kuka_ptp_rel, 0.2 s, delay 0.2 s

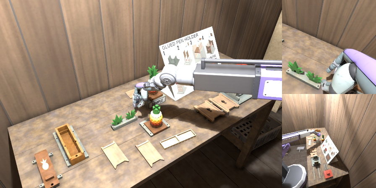R joints -50 80 176 -10 -39 46, 545 611 99, -10 33 -94, 96 28 0, 7, tips 15 29 122, 15 66 123, 6 36 87, -9 31 78, -18 32 70. Torso joints 697. Base. Camera -199 818 756, 75 -23 -62, -29 -96 -1

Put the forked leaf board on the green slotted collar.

PTP_REL {A1 -0.40, A2 -1.02, A3 6.6, A4 -0.92, A5 0.83, A6 1.31}
GRIP(6.6)
